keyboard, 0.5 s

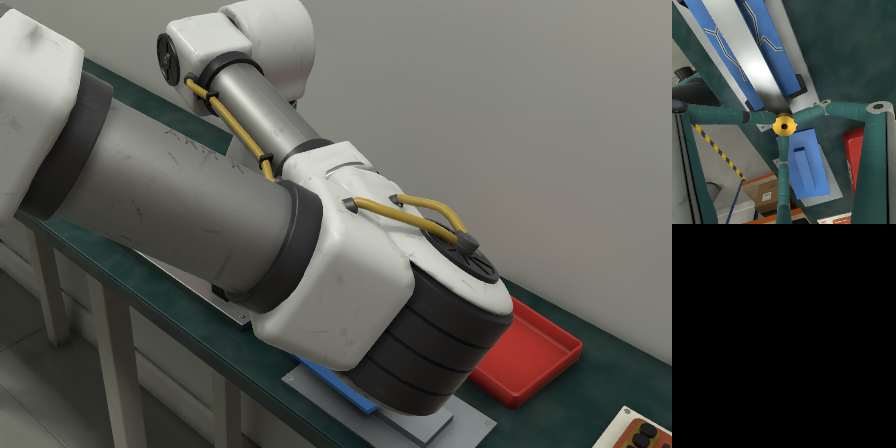R -49 588 705, 0 100 0, 99 0 -12, 22, tips 0 -17 165, 15 10 166, -16 9 166. Base. Camera 623, 3 58 81, 100 -6 0

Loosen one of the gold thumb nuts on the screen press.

> d1 q59 x15
